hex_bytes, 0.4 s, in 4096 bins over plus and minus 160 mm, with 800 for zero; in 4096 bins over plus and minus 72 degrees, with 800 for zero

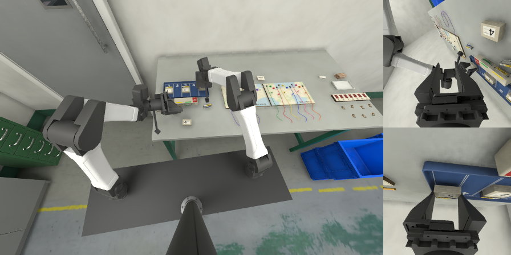R 78 679 653, -4 77 63, -100 0 -7, 54. L -62 554 371, 93 24 29, -33 88 34, 36. Camera 706, 0 89 45, 100 0 0

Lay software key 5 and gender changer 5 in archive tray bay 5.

80D81388C7FE7F080069D800800800800800800856
